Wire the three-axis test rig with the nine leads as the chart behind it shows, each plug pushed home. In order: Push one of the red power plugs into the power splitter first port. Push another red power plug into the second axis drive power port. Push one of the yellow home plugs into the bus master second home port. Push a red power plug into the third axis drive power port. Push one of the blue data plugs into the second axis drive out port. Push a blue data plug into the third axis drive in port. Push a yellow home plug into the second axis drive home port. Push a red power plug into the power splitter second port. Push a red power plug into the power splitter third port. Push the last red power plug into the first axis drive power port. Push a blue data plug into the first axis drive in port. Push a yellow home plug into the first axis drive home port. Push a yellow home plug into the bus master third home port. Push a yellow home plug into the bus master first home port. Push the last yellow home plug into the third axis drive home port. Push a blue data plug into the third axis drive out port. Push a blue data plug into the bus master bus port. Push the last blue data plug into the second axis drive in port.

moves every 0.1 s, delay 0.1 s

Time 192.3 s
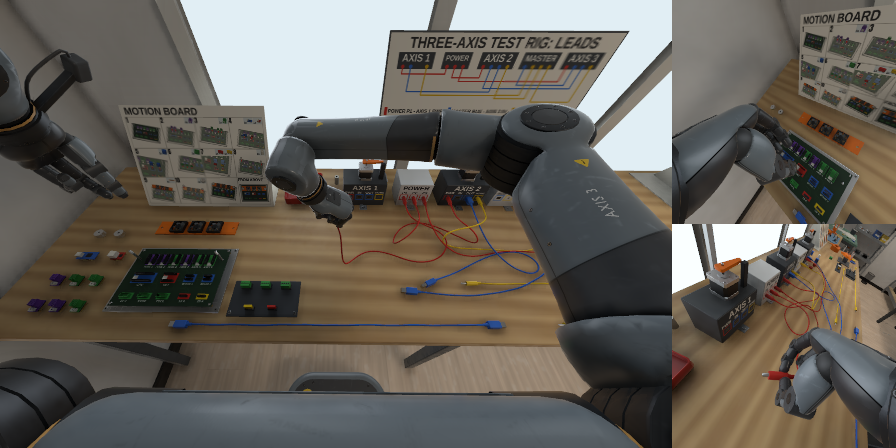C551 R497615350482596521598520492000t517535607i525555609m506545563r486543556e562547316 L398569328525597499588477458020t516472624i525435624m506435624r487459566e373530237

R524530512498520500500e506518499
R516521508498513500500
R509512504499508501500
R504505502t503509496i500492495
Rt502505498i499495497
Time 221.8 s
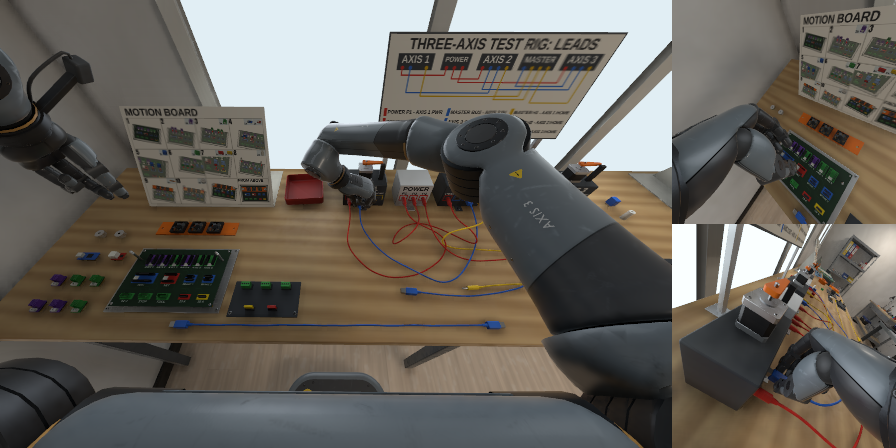C551 R516628377506599513600494500007t516535624i525558625m506558626r486543556e546547317 L398570329525597499588477458020t516472624i525435624m506435624r487459566e373530237

hold
R500498502501500500500
R501497502t505529488m500483491
R501498502
R501499503
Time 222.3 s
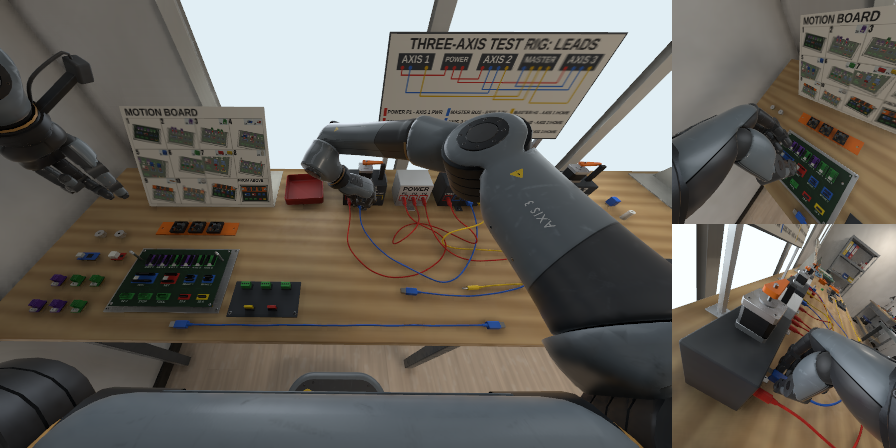C551 R516628377506599513600494500007t516535624i525558624m506558626r486543556e546547317 L398570329525597499588477458020t516472624i525435624m506435624r487459566e373530237

hold
R501499504
hold
R501497502
R501496502
R501496502
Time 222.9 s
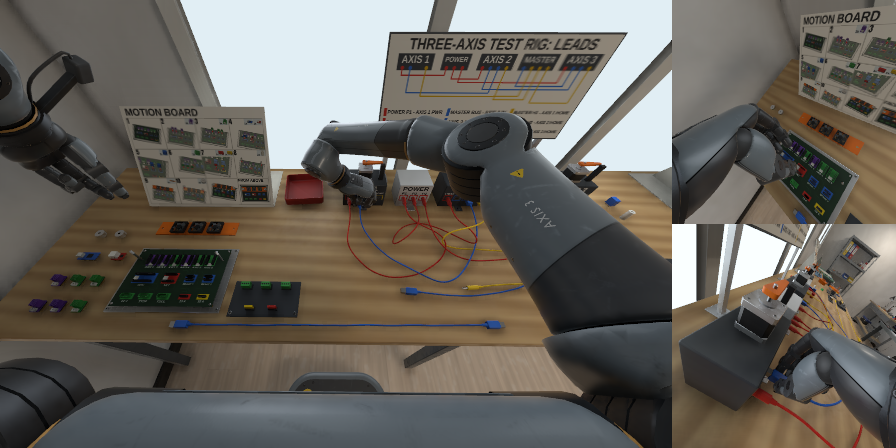C551 R516628377506599513600494500007t516535624i525558624m506558626r486543556e547546317 L398570329525597499588477458020t516472624i525435624m506435624r487459566e373530237

R502497501
hold
R501499500
R502500500
hold
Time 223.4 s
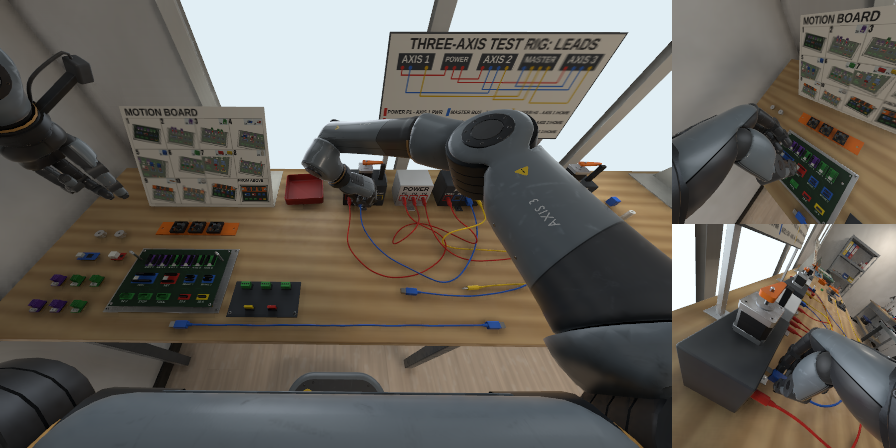C551 R516627377506599513600494500007t516535624i525558624m506558626r486543556e548545317 L398570329525597499588477458020t516472624i525435624m506435624r487459566e373530237

R500501501
R500501502
hold
R500500502
hold
R501501501
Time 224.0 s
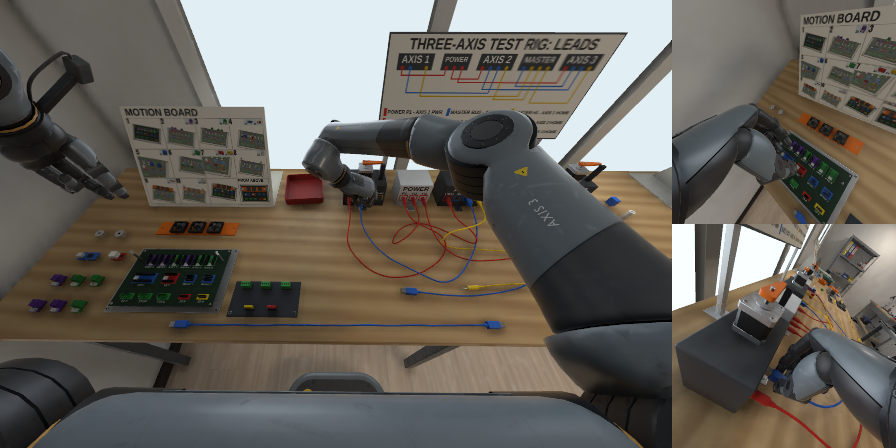C551 R516627377506599513600494500007t516535624i525558624m506558626r486543556e547546317 L398570329525597499588477458020t516472624i525435624m506435624r487459566e373530237

R502501501
R502501501
R502501500
R501502500
R501501501
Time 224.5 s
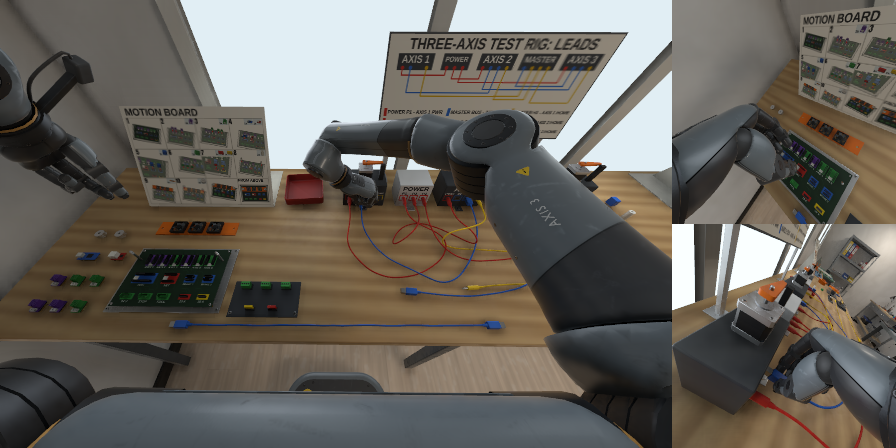C551 R517628377506599513600494500007t516535624i525558624m506558626r486543556e548546317 L398570329525597499588477458020t516472624i525435624m506435624r487459566e373530237

hold
R501499502
R500499502
hold
R500500502
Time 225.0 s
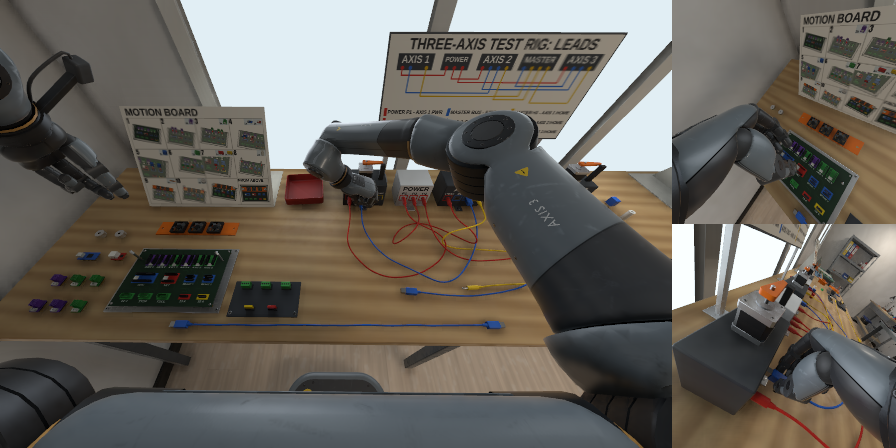C551 R517628377506599513600494500007t516535624i525558624m506558626r486543556e548546317 L398570329525597499588477458020t516472624i525435624m506435624r487459566e373530237

hold
R501501501
hold
R500502500
R500502499
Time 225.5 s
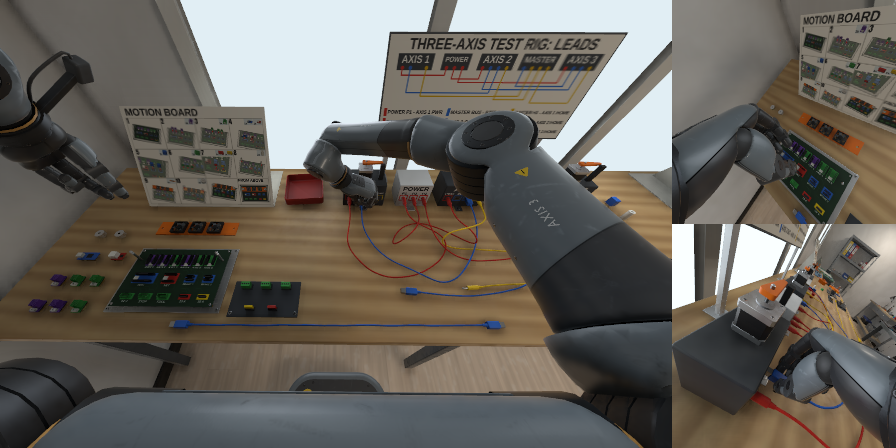C551 R517628377506599513600494500007t516535624i524558624m506558626r486543556e548546317 L398570329525597499588477458020t516472624i525435624m506435624r487459566e373530237

R500502501
R501500502
R501499502
R500500503
hold
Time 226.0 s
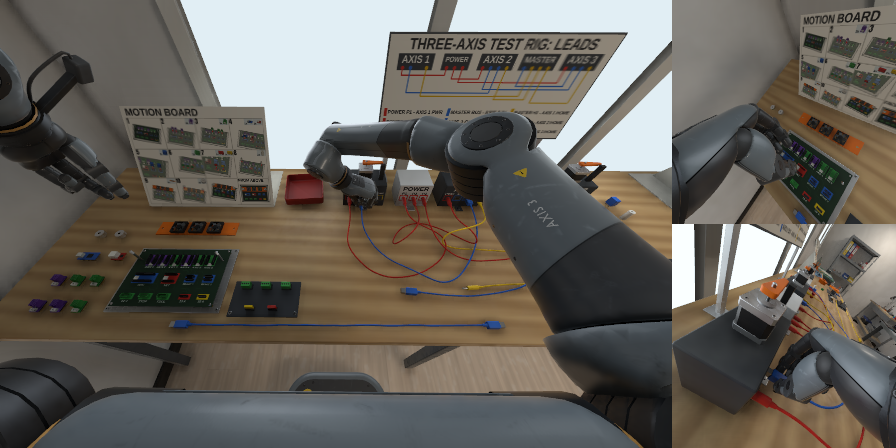C551 R517629377506599513600494500007t516535624i524558624m506558626r486543556e547547317 L398570329525597499588477458020t516472624i525435624m506435624r487459566e373530237

R500500503
R500500504
hold
hold
hold
R500498504
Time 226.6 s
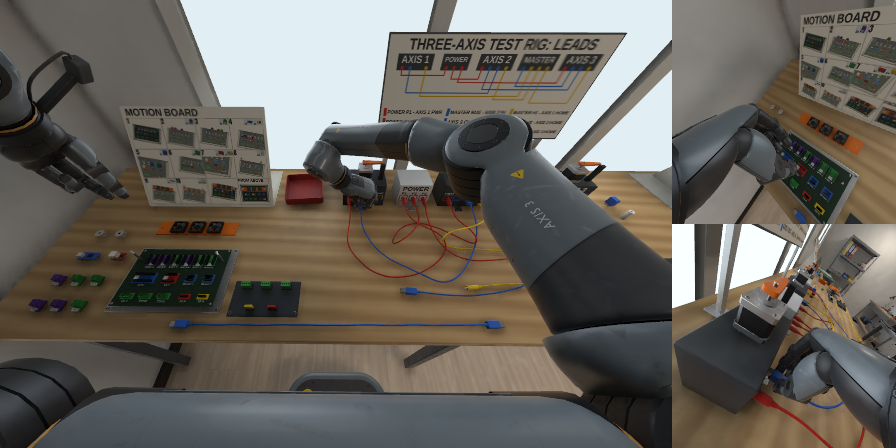C551 R517629378506599513600494500007t516535624i524558624m506558626r486543556e547547317 L398570329525597499588477458020t516472624i525435624m506435624r487459566e373530237

R498495504
R499494503
R501496502
R501497502
R501499501
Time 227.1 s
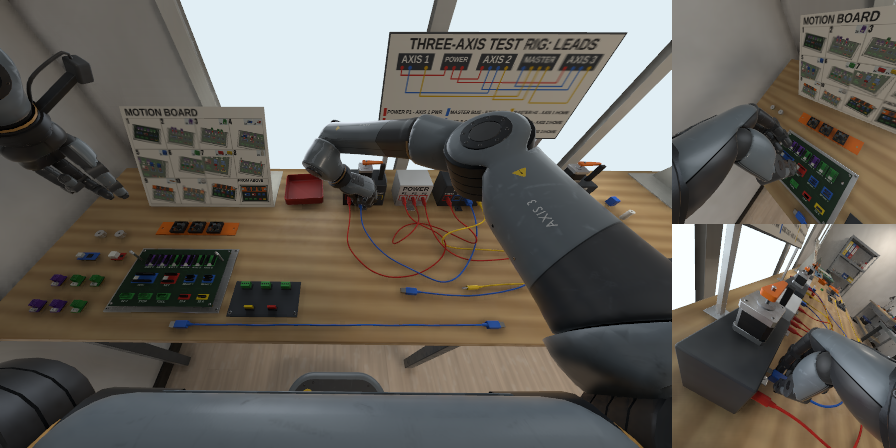C551 R517628377506599513600494500007t516535624i524558624m506558626r486543556e547546317 L398570329525597499588477458020t516472624i525435624m506435624r487459566e373530237

R502500501
R502500501
R502500500
R502501500
R501501501
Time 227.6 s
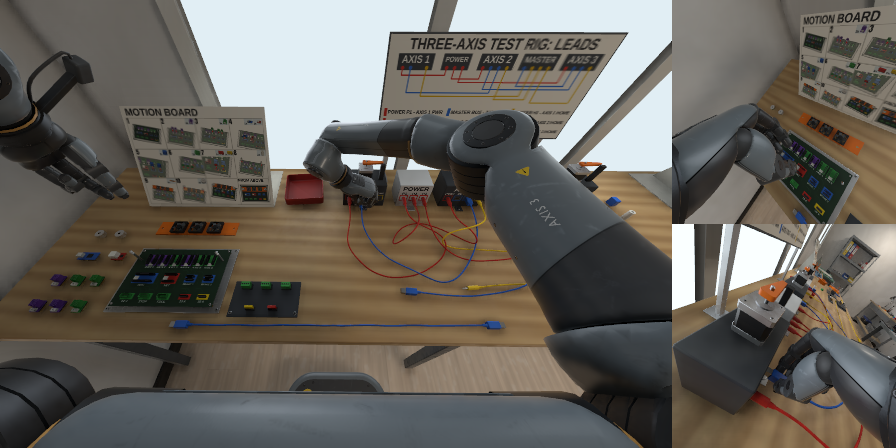C551 R517628377506599513600494500007t516535624i524558624m506558626r486543556e548546317 L398570329525597499588477458020t516472624i525435624m506435624r487459566e373530237

R501501502
hold
R500500502
R500501502
R501502501
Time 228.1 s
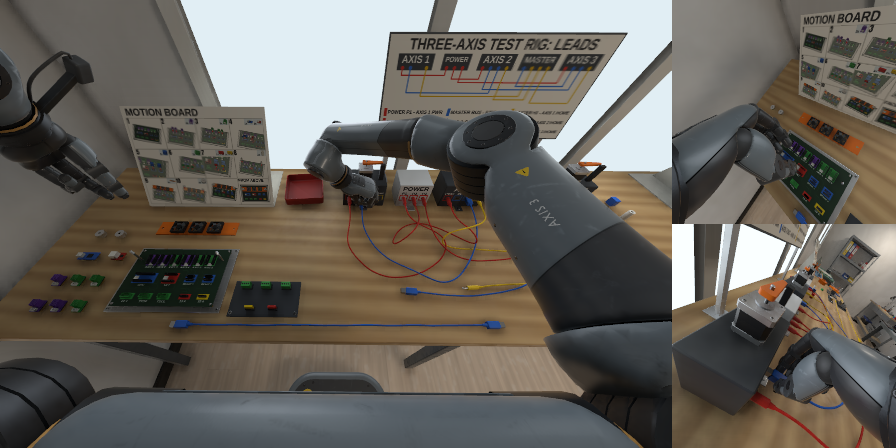C551 R517628377506599513600494500007t516535624i524558624m506558626r486543556e548546317 L398570329525597499588477458020t516472624i525435624m506435624r487459566e373530237

R501502500
hold
hold
hold
R500500497
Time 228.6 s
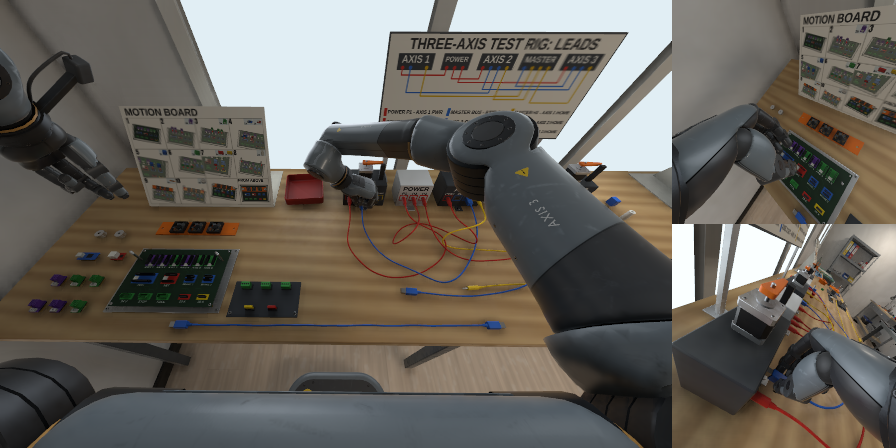C551 R517628377506599513600494500007t516535624i524558624m506558626r486543556e548546317 L398570329525597499588477458020t516472624i525435624m506435624r487459566e373530237

R500500492t505528488
R500498482
R500496473
R500492467
R500489465t504527489i499486494m500485491
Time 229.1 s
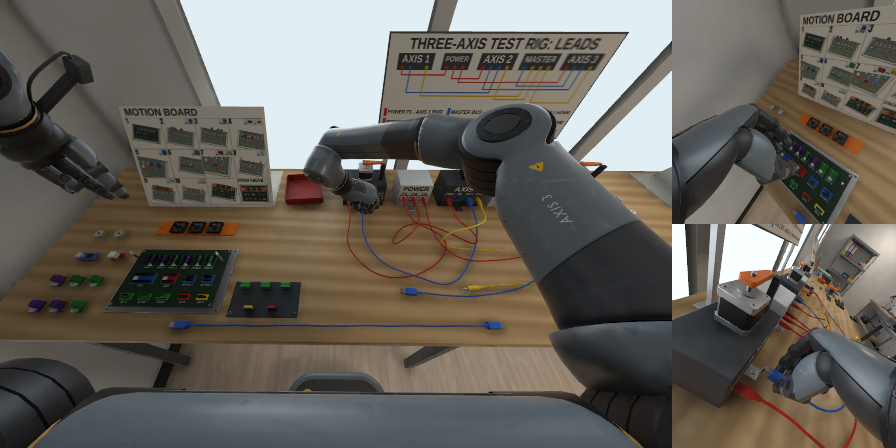C551 R517628368505599514600494500007t517535624i524558624m506557625r486543556e554542317 L398570329525597499588477458020t516472624i525435624m506435624r487459566e373530237

R500490464
R499492466498501500500
R495493478493505500500
R493494491489509500500
R494497499492508500500
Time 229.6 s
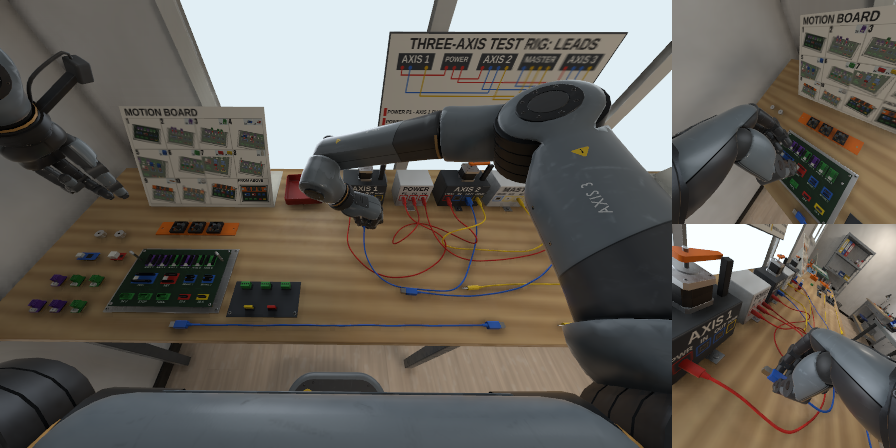C551 R516623353506600508600495496007t517534624i524558624m506557625r486543556e557539317 L398570329525597499588477458020t516472624i525435624m506435624r487459566e373530237

hold
R500500500499500500500
hold
hold
R500500500
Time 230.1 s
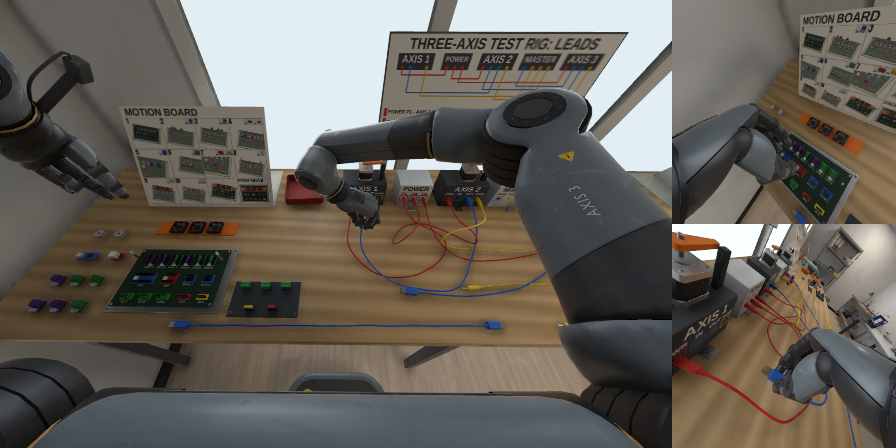C551 R515622353506600503599494491007t517534624i524558624m506557625r486543556e556540317 L398570329525597499588477458020t516472624i525435624m506435624r487459566e373530237

hold
Rm500486493
R500500501
R500501506502496500500
R501503512504493500500
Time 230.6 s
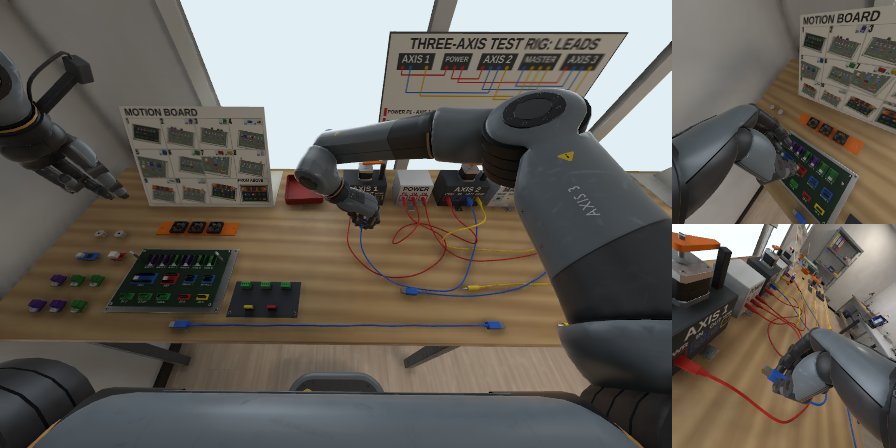C551 R515623354506600504600494493007t517534624i524558624m506557625r486543556e556539316 L398570329525597499588477458020t516472624i525435624m506435624r487459566e373530237

R501504514505491500500
R501505516505491500500
R501507526
R501509535
R500508535
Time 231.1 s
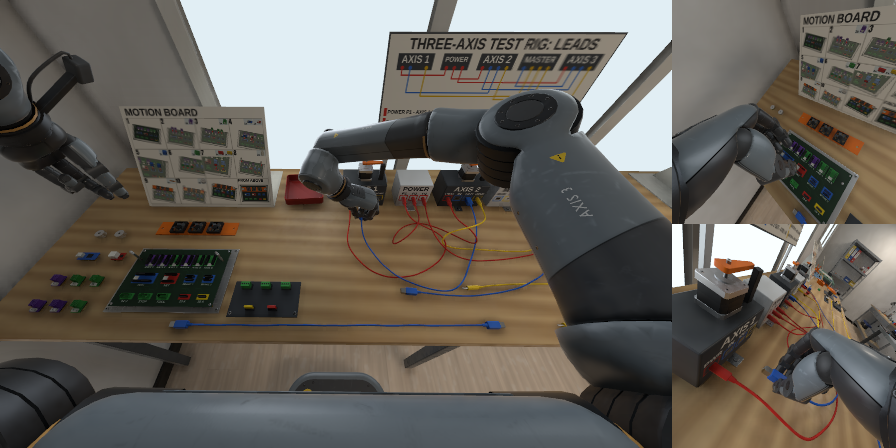C551 R516626366505599510600494504007t517534624i524558624m506557625r486543556e552542317 L398570329525597499588477458020t516472624i525435624m506435624r487459566e373530237

R500505530
R500502521
R500500513
R500500508
R501501506501499500500
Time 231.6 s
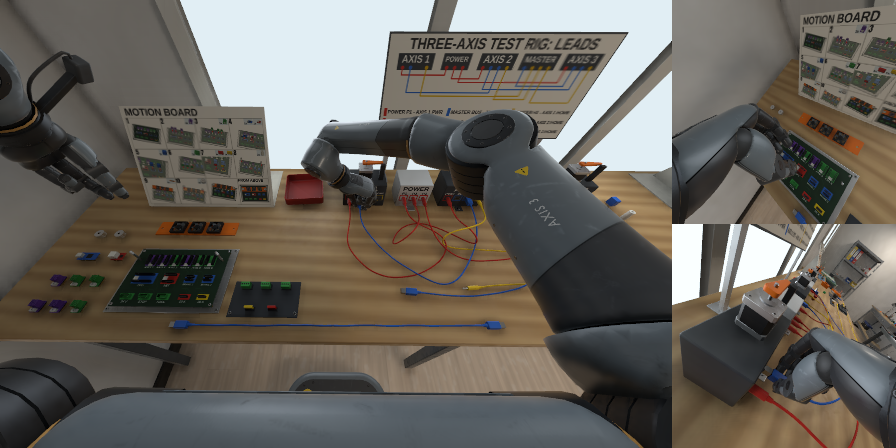C551 R516627377505599510600494504007t517534624i524558624m506557625r486543556e547546317 L398570329525597499588477458020t516472624i525435624m506435624r487459566e373530237

R500503505
R500503505
R500502507
R501501508
R501500508
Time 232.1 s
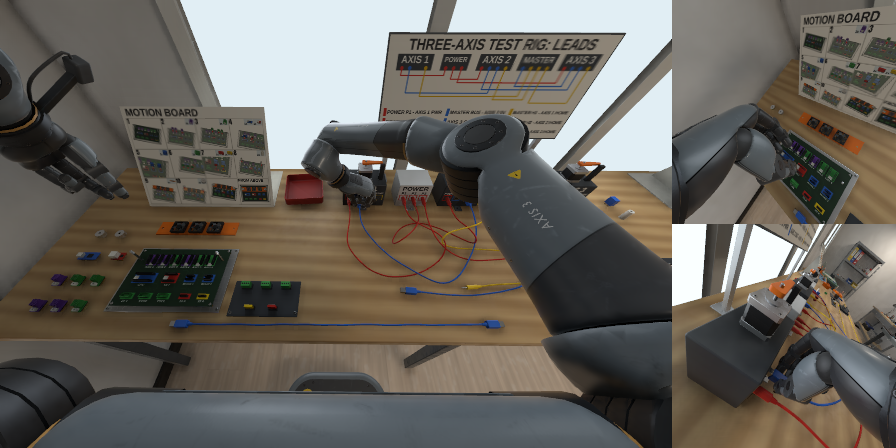C551 R515628378505599510600494504007t515534624i524557624m506558625r486543556e546547318 L398570329525597499588477458020t516472624i525435624m506435624r487459566e373531238

hold
hold
R501499502
R502497497
R502498497
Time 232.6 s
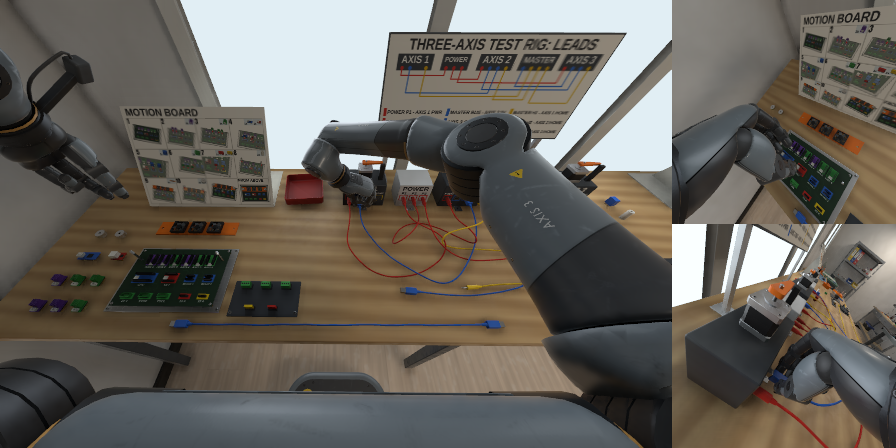C551 R516628377505599511600494505007t516534624i524557624m506558625r486543556e547546317 L398570329525597499588477458020t516472624i525435624m506435624r487459566e373530237

R501499498
R500499500
R500500503
R500502504
R500503505
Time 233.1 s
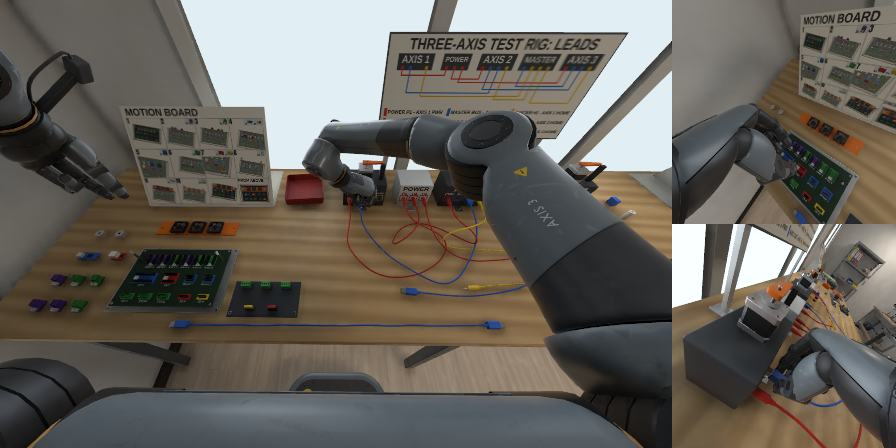C551 R516628378505599511600494504007t516534624i524557624m506558625r486543556e547546317 L398570329525597499588477458020t516472624i525435624m506435624r487459566e373530237

R500503506
R501501507
R501500507
R501500507
hold
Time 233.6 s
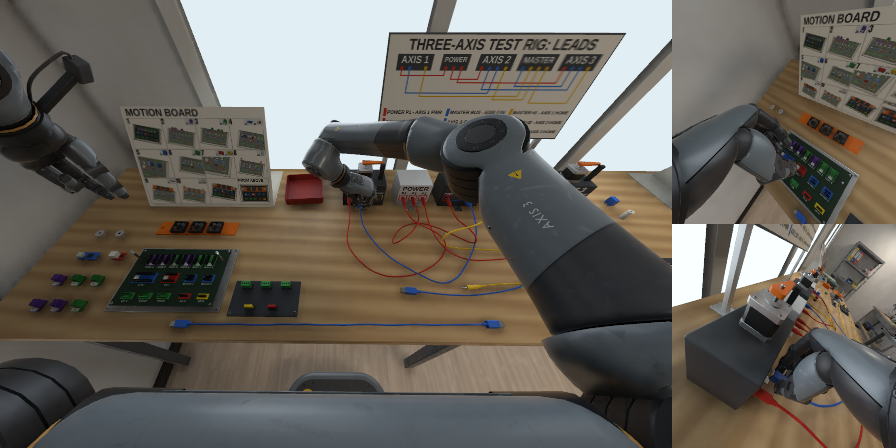C551 R516628379505599510600494505007t514534624i524557624m506558625r486543556e546547318 L398570329525597499588477458020t516472624i525435624m506435624r487459566e373530238

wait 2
R501500506
R501500505t508528489i499487495
R501500504
R501500503
R501501503
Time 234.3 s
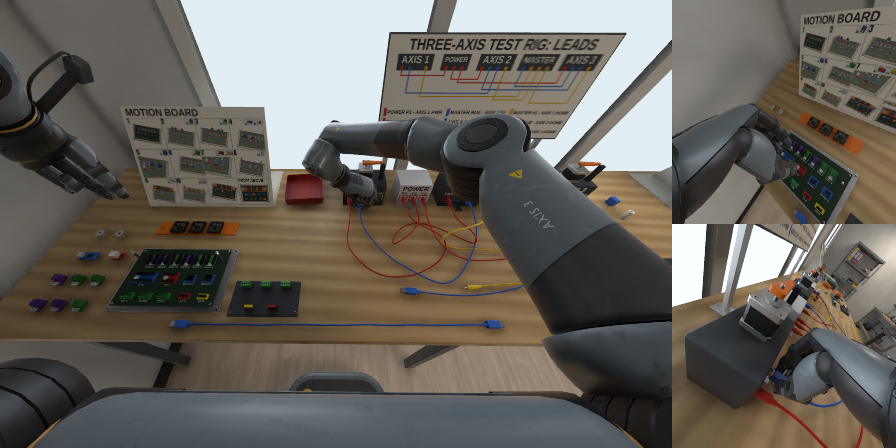C551 R516628378505599510600494505007t515534624i524557624m506558625r486543556e547547317 L398570329525597499588477458020t516472624i525435624m506435624r487459566e373530238

R500501503
R501500502
R501498501
R502499502
R502500501
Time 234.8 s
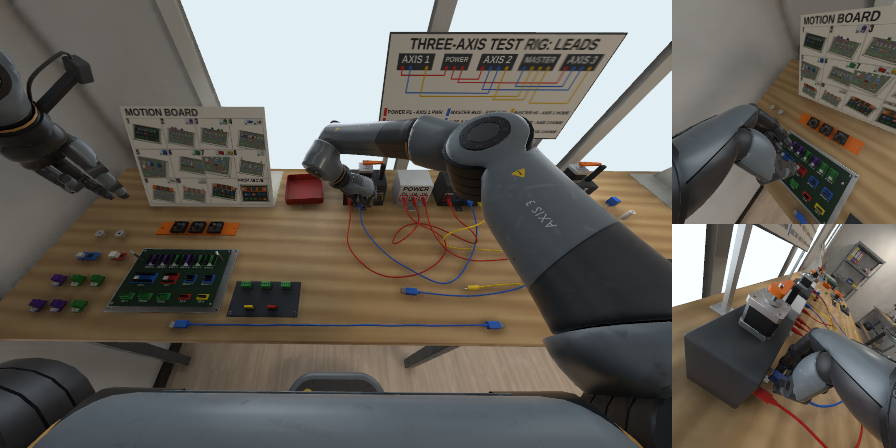C551 R516628377505599511600494505007t516534624i524558624m506557625r486543556e547546317 L398570329525597499588477458020t516472624i525435624m506435624r487459566e373530237

R503500500
R502499501
R502500500
R501501499
R500501501
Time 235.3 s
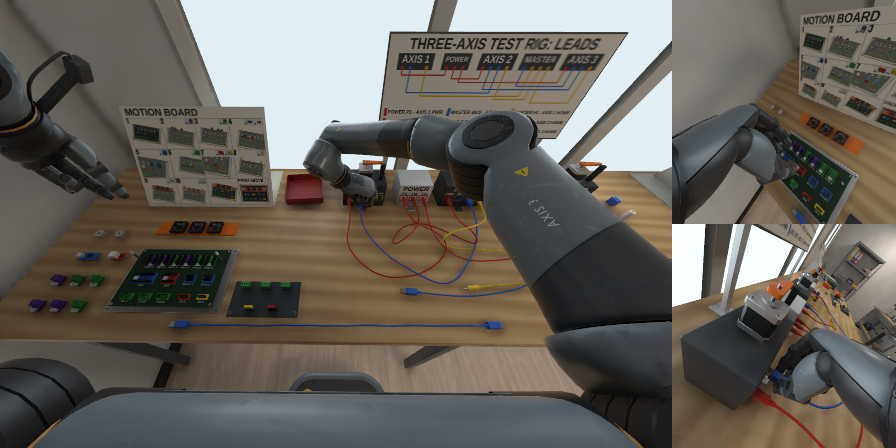C551 R517628377505599511600494505007t517534624i524558624m506557625r486543556e548546317 L398570329525597499588477458020t516472624i525435624m506435624r487459566e373530237

hold
R500500502
R499499503
R499500502
R499500502
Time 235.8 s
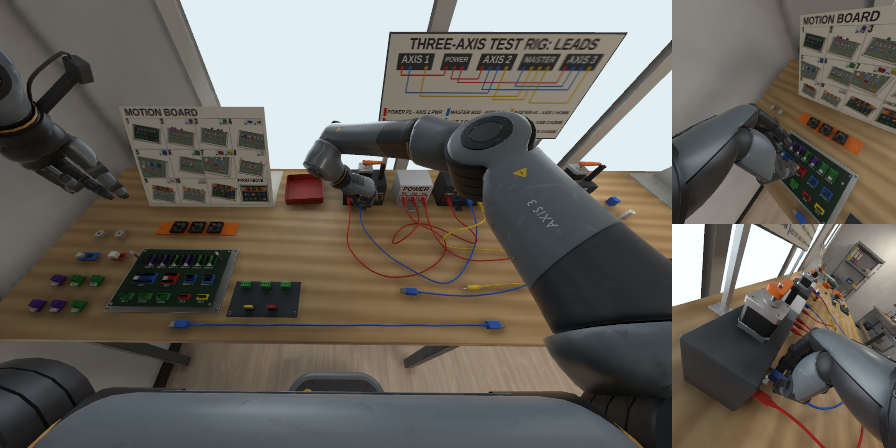C551 R516628378505599511600494504007t517534624i524558624m506557625r486543556e547546317 L398570329525597499588477458020t516472624i525435624m506435624r487459566e373530237

hold
R499501500
R498502501
R498501500t504528489i499486494m500487494
hold
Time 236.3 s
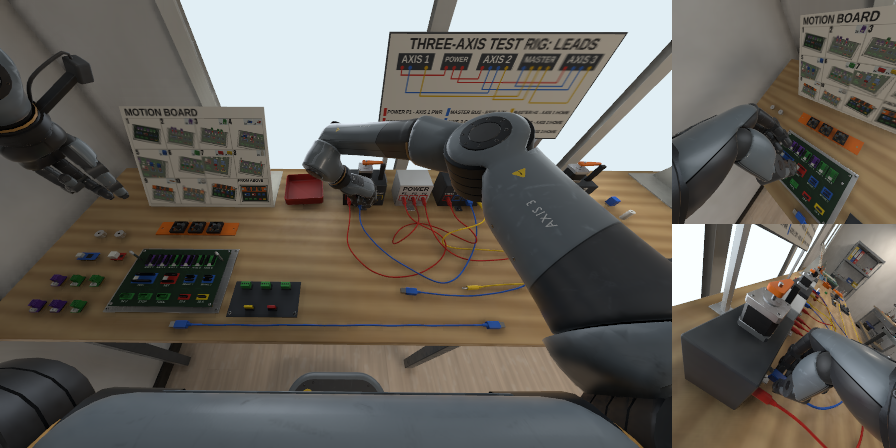C551 R516629377505599511600494504007t517534624i524558624m506557625r486543556e547547317 L398570329525597499588477458020t516472624i525435624m506435624r487459566e373530237

hold
R500500501
R500500502
hold
R500500502
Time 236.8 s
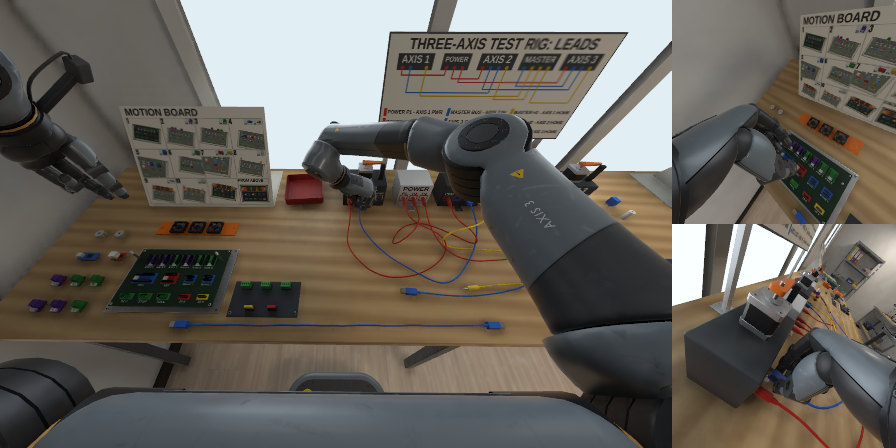C551 R516629378505599511600494504007t516534624i524558624m506557625r486543556e546547317 L398570329525597499588477458020t516472624i525435624m506435624r487459566e373530237

R500499503
R501499503
R501499502
R499499501
R499498501
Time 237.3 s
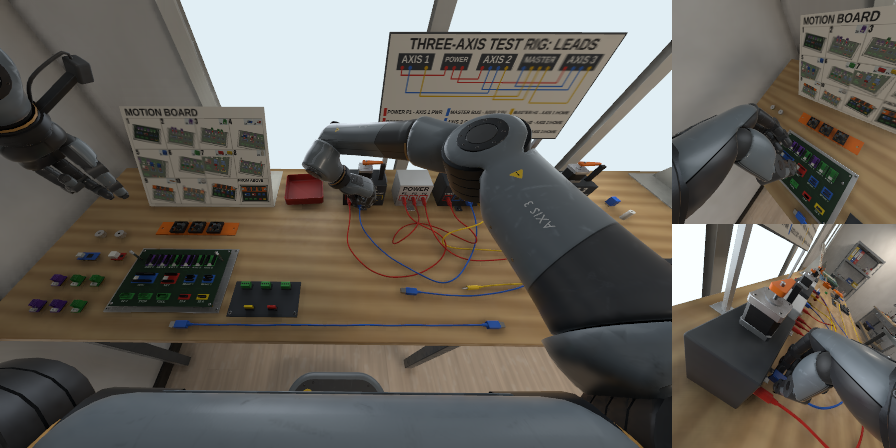C551 R516629378505599511600494504007t516534624i524558624m506557625r486543556e547547317 L398570329525597499588477458020t516472624i525435624m506435624r487459566e373530237

hold
R500498500
R499498500
R500498499
R501498499
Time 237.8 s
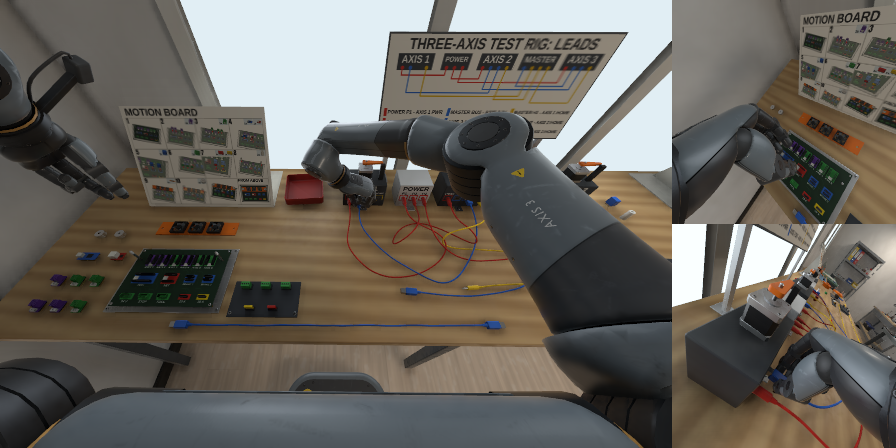C551 R515628377505599511600494504007t516534624i524558624m506557625r486543556e547546317 L398570329525597499588477458020t516472624i525435624m506435624r487459566e373530237

R501499500
R500500502
R500500503
hold
R500501503
